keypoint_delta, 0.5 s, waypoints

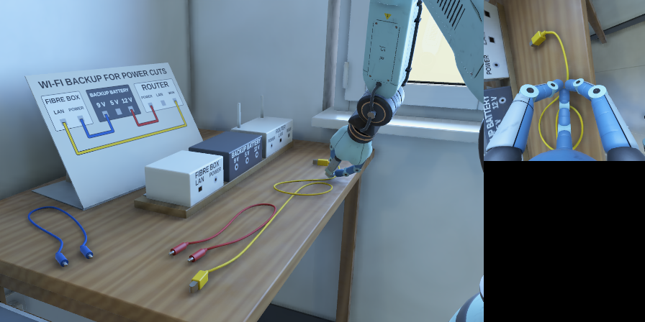R 227 338 1023, -19 77 61, 23 64 -74, 4, tips 0 -10 147, 8 5 146, -9 5 147. Base. Camera 1144, 0 29 96, 100 0 0

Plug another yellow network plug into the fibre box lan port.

R501477509495485517505515483t500488500i510506500m490506500
